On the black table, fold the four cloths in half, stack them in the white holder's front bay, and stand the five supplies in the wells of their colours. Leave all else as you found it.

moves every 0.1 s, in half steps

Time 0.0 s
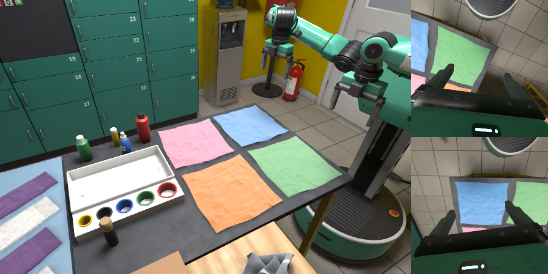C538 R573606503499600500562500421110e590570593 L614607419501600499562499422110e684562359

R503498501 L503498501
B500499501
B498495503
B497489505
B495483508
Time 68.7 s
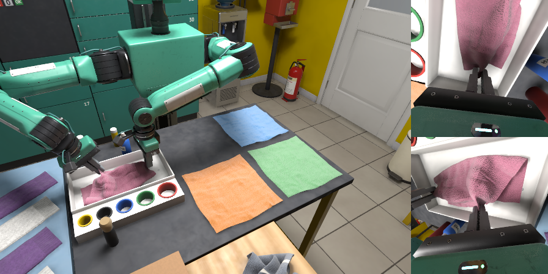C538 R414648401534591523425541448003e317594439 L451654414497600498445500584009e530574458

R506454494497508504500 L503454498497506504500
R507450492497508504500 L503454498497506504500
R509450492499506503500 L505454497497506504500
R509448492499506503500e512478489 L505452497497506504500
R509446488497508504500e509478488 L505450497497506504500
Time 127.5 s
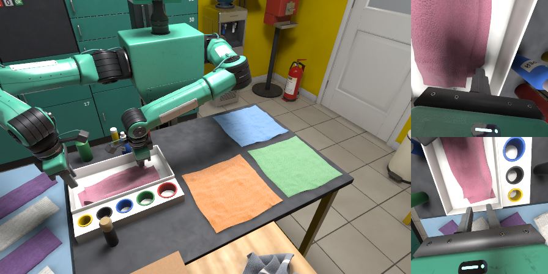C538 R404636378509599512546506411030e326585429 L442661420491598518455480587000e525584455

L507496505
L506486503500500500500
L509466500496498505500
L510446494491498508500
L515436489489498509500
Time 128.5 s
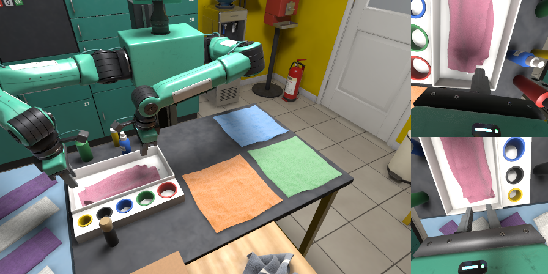C538 R404636378509599512546506411030e326585429 L448642414483598506454487588000e536573459

L501498502
L500498504498500501500
L500498504
hold
hold
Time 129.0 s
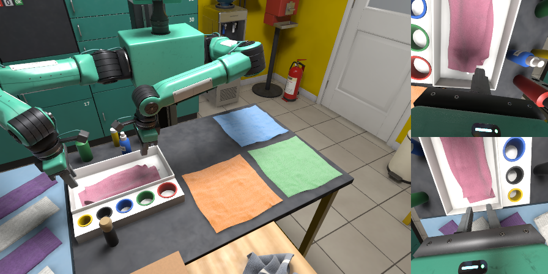C538 R404636378509599512546506411030e326585429 L448642414482598505454487588000e536573459

L504502503499500498500
L508506502500500496500
L514512501498500492500
L519518501496502489500
L518528504494502485500
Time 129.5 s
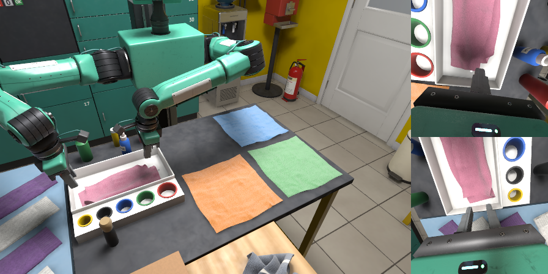C538 R404636378509599512546506411030e326585429 L451646414489599503454492589000e535573459

L516536505495500482500
L514542504496500484500
L511546503495500487500
L506548503
L504542503498500497500
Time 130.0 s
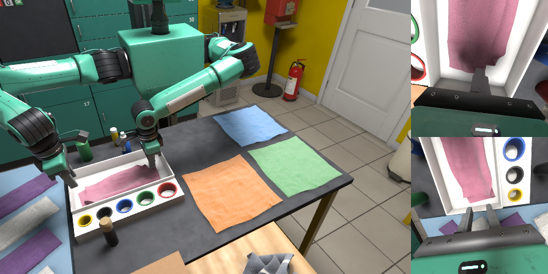C538 R404636378509599512546506411030e326585429 L454659414501600500454501589000e531574458

L502530503
L499518503
L500508504
L499504507
L496504509
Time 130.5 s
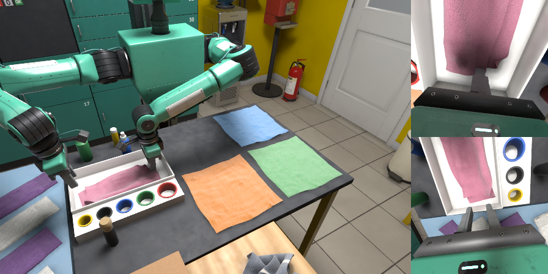C538 R404636378509599512546506411030e326585429 L454661414501600499454501589000e530576457

L493504513
L491504517
L491504517
L493504516
L492504514
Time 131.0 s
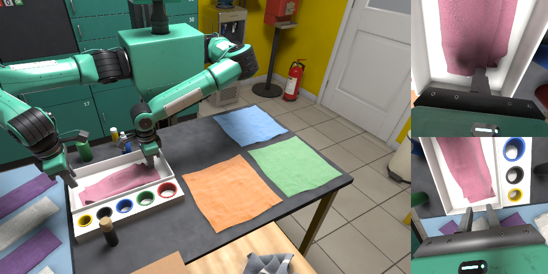C538 R404636378509599512546506411030e326585429 L452661417501600499454502589000e530576457

L493504513
hold
L498496508
L499486507
L504466503499500503500
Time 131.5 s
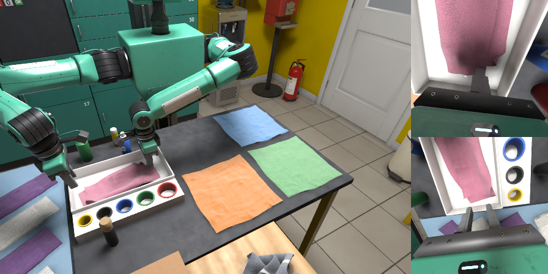C538 R404636378509599512546506411030e326585429 L451660418501600499454501589000e529575457

L507446496498500508510
L512436493495500512507
L518434492492500511509e538472518
L519442494492500511500e538476518
L518456495495500512500e536488514
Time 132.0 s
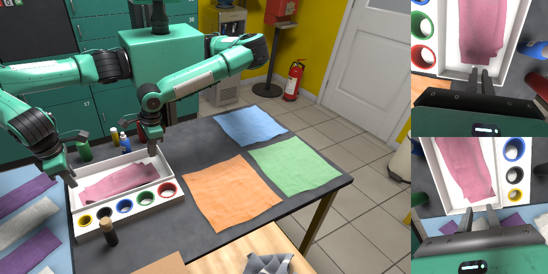C538 R404636378509599512546506411030e326585429 L454644416491599494454501589010e538568462

L512476498
L506492499499500503500
R499498503
hold
hold
hold
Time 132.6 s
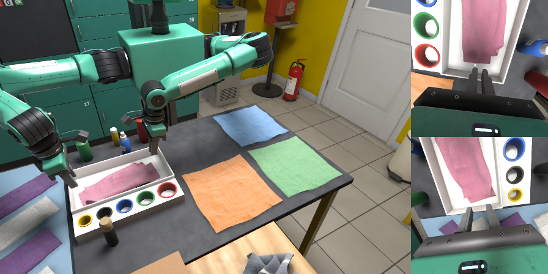C538 R404636378509599512546506411030e326585429 L456642415488599493454501589010e542567463

R506496503 L504496503
R512496505 L510494501
R522494506 L522492502
R534492508500500500503 L532490500500500500503
R552490510 L547488499
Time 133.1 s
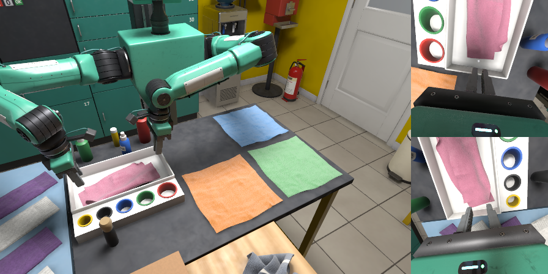C538 R410635379509599512545507411033e328583427 L461641415488599493454501589013e545567464

R566490511497500499506 L561486498500500500511
R580490512 L576486496
R593492514499498498504e561468457 L587486495500500500508
R602494514e571462455 L594488495
R605494512497500499505 L599490497500500500508
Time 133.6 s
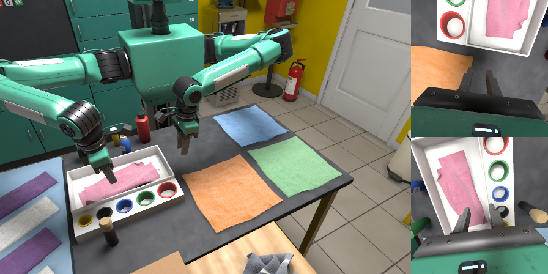C538 R435633382510599511546505412046e342575416 L484638413488599494454500589037e561567472

R608496513 L601492496
R608500513497500499505 L600494494499498498509e558504541
R607502511 L598496495e553504541
R606504509498500497504 L598498495500500500508e550510541
R604508510498500497500 L598504495500500500500
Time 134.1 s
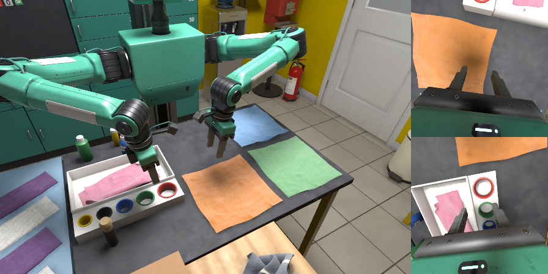C538 R464634384510599509546504412055e367569405 L511637412488599493453500588054e577569484

R599508509 L592506496500500500503
R593510507 L586508498
R585514507496500497500e583500485 L581510498
R575518506e576502489 L571512496
R565518505497500499503 L562514500499498498500
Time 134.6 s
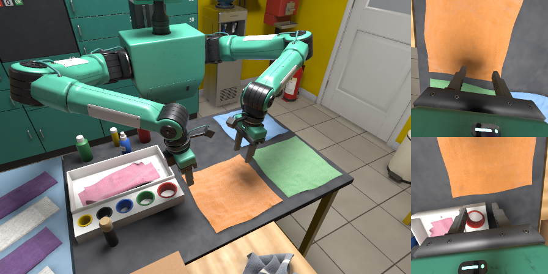C538 R488639386511599508547502412056e389569400 L533640410488599494453500588057e586574493

R550520504 L548516500
R537520504499498498500 L536518498
R523516503498498497500 L522516499
R513512502 L513512502
R505508502 L506506503
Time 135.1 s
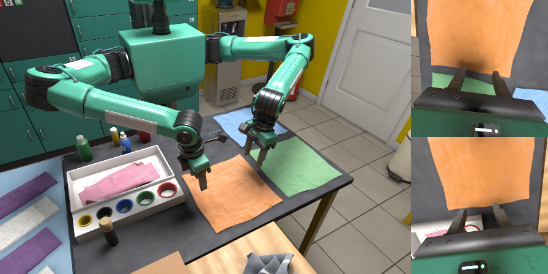C538 R496644386512599507547501412058e398571399 L541645410488599493453500588057e590577496

R503504501 L503502501
hold
hold
R499498503
hold
L499498503
hold
R498498501
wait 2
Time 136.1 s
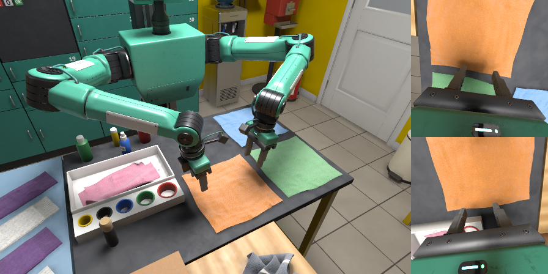C538 R496644386512599507547501412058e399572399 L541645410489599493453501588057e590577496

hold
R498502501 L498502501
R498506501 L500506500
R500514500 L500514500
R503522501 L502522499e499512494
R503532501 L502532499e498516492
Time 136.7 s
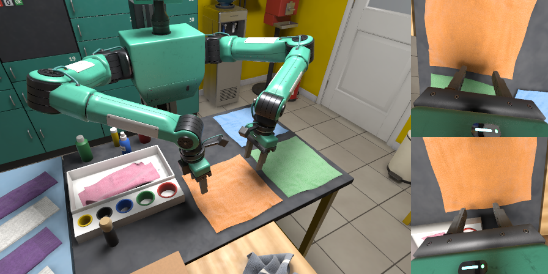C538 R496647386512599507547501412058e399574399 L542648410489599493453501588057e590578495

R501540502 L502538499e498518492
R501542502 L502542499e498522492
R501540502 L500540500e498522492
R501536502 L501536502
R500528500 L501528502
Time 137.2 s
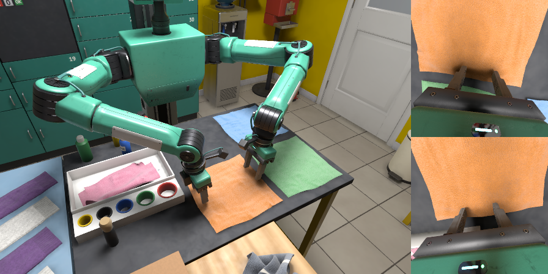C538 R497659386512599507547501412058e401579397 L542660409489599493453500588057e590583494

R498520501498502501500 L499520503
R498512501 L498512501
R498504501500500500497
hold
hold
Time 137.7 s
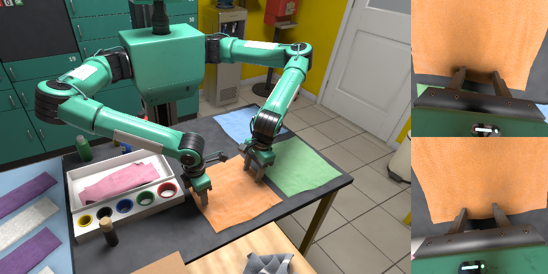C538 R497661386512599506547500412055e402580397 L542663409489599493453501588057e589585493

hold
hold
hold
R499504503500500500503
hold
L498500501
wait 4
L500502500
R497504504500500500494 L500502500498500501495
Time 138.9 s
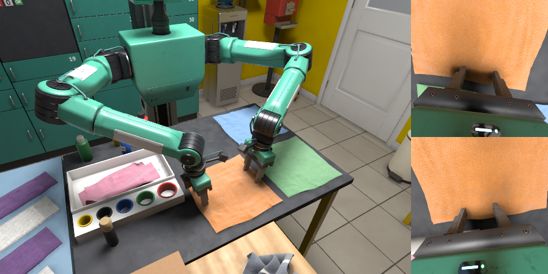C538 R497661386512599506547500412058e402580397 L542663409489599493453500588057e589585493

hold
L500502500500500500500
R498504501502500499497 L500502500500500500497
hold
hold
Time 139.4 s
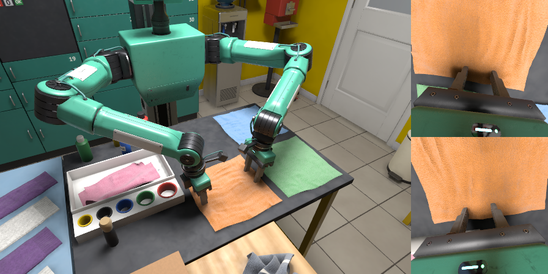C538 R497661386513599507547500412049e402581397 L542663409488599493453500588049e589585493

R498504501501500502496 L500502500500500500496
hold
L500502500500500500497
hold
hold
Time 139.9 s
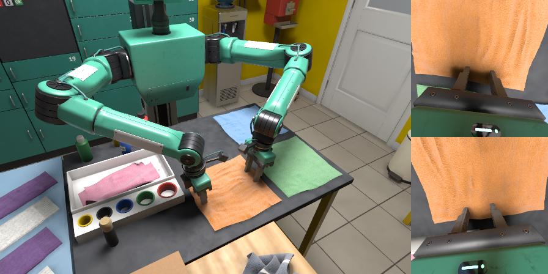C538 R497661386512599507547500412046e402581397 L542663409488599494453500588043e589585493

R498504501500500500494 L498502501500500500496
hold
R497504502500502500497
R498504501500502500494 L499502503498500501494
hold
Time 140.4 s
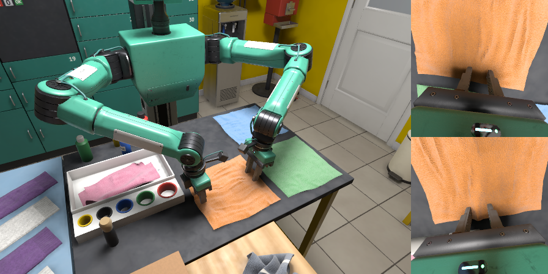C538 R497661386512599506547500411034e402580397 L542663409488599493453501588033e589585493

R498504501501500502497
hold
hold
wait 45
R497504504502500499496 L501502502502500499494
hold
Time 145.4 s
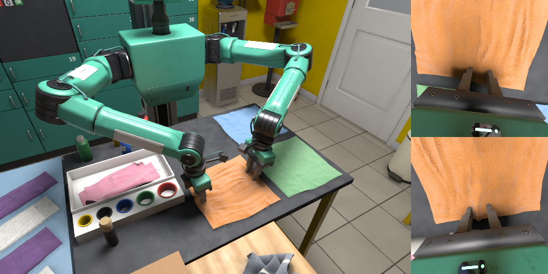C538 R497661386512599506547500412028e402580397 L542663409488599493454500589028e589585493

R497504502500500500497 L500502500500498500497
hold
hold
hold
R498504501501500502495 L499502503499500498495
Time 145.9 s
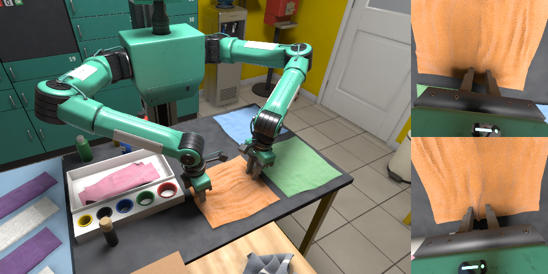C538 R497661386512599506547500412021e402580397 L542663409488599493453500588020e589585493

hold
R499504503500500500497 L501504502500500500500
hold
R497504502502500499496 L498502501500500500494
hold
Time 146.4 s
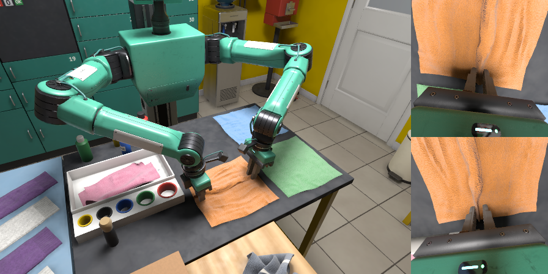C538 R497661386512599507547500412016e402581397 L542663409488599493453501588015e589585493

R498504501501500502497
hold
R497504504500500500493 L501504502500500500493
R497504502500500500493 L501502502500500500493
L501502502500500500495
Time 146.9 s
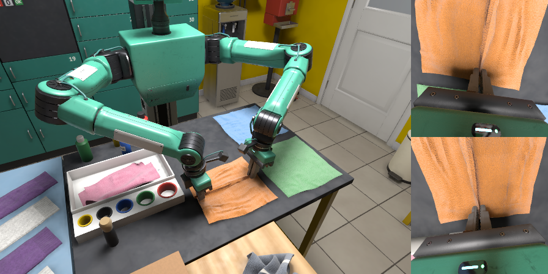C538 R497661386512599506547500412006e402581397 L542663409488599493453501588003e589585493

hold
hold
R496504500500500500490
hold
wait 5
R496500500 L500498500
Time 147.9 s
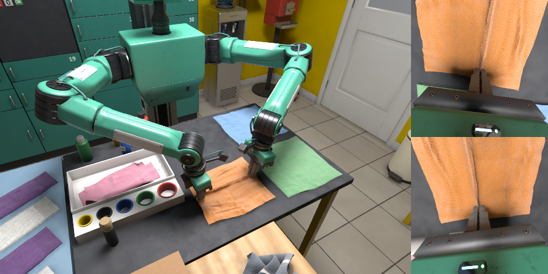C538 R497661386513599507547500412003e402581397 L542663409488599493453501588003e589585493

R496496500 L498494501502498499500
R496486500 L499484503
R497474502e504484503 L502472503
R497462502 L502462503
R498454501 L500456504
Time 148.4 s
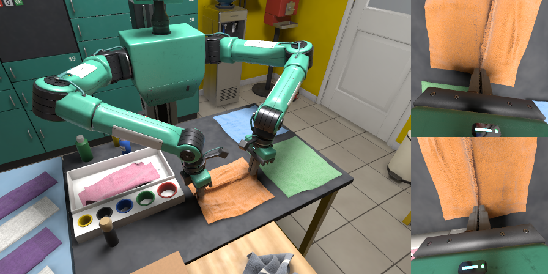C538 R497657386512599507547500412003e401577398 L542658409488599493452500588003e589583493

R497446499 L501446502
R497438499 L501438502
R498430501 L500432504
R497426502 L499426503e493464504
R492424502 L496424505
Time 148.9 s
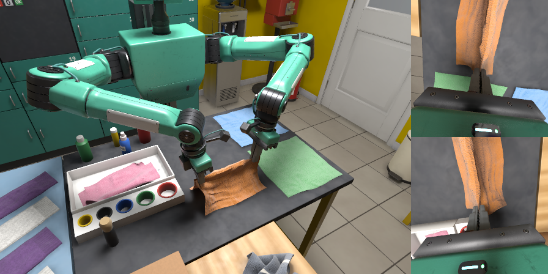C538 R497640386512599507547500412003e399571399 L542641409488599493452500588003e589575495

R488422502e492464511 L491424505
R483426503 L487430505
R480434505 L482436505
R471444505 L473444506
R457448506 L463450507
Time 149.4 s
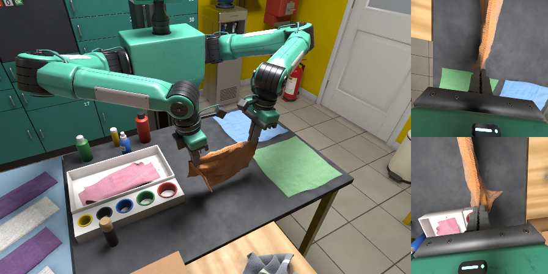C538 R493622387512599506547500412003e394562402 L537624410488599493452500588003e586567496

R442454507 L446456510
R431458509500502500500 L434460509499502498500
R426468512 L430470510e469474478
R425476513499502503500e435492516 L428478511500502500500
R425484514e438496516 L430486514
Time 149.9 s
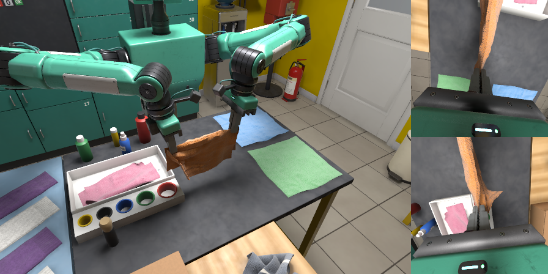C538 R475613389513599506546499411003e377560406 L520614411489599493453501588003e580559492

R431490516e438504516 L434492517
R431494516e438510516 L434494517
R429494517e437512519 L433494519
R428494520e438514521 L431496520
R429496521501502502500e435518523 L431498520500502500500
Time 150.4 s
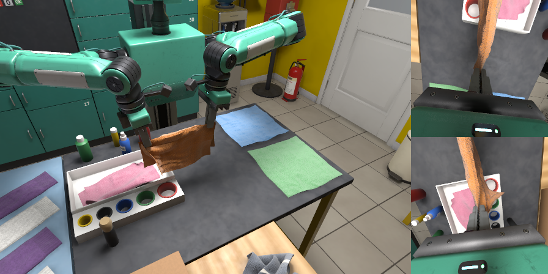C538 R456612393512599506546500411003e359562411 L502613415489599493453501588003e572556486

R430496519e440518524 L433498519
R428496520e440520527 L431498520
R427496518 L430498519
R428496515 L432498518
R430498514 L431500516
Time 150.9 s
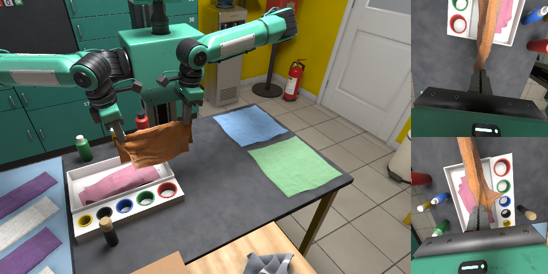C538 R437611397512599506545500411003e341568419 L483613419489599493454501589003e562552480

R429498512 L430500514
R428500511 L429502512
R425504510 L426506512
R426506507 L428508511
R430508505 L431508509503500501500
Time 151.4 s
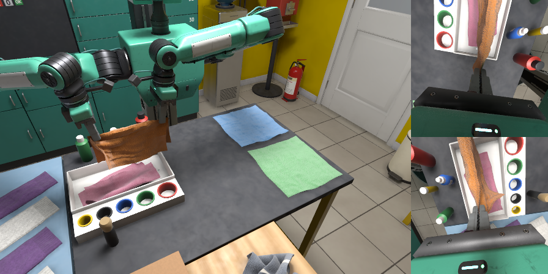C538 R418613400512599506545500411003e326579430 L463614422489599493454501589003e549551473

R437510503 L438510505
R445512501 L448514502500500500500e450500480
R456516499 L459520500
R465522499 L465524499
R476524498 L477524499
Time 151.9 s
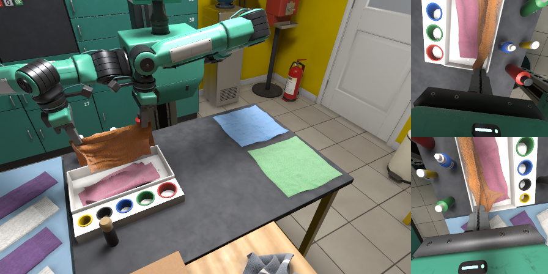C538 R404617399512599506545500411003e318588438 L449619421488599493454501589003e537552468

R483522498 L484522500
R488514500 L489516501
R493506499 L494510501
hold
R500500500500500500500
